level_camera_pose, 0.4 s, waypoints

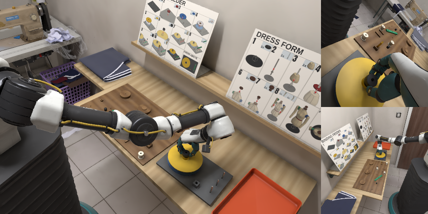R 174 843 682, 0 100 1, -88 -1 48, 23, tips 15 27 124, 24 66 126, 6 63 126, -10 40 65, -21 39 59. Base. Camera 919, 5 66 75, 100 -8 0
R544711421500600501412499548023t500500500i500500500m500500500r500500500l500500500 B500500500

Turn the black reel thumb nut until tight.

R544711420500600500441500581008t502505498i500496499m500498499r500500495l501500496
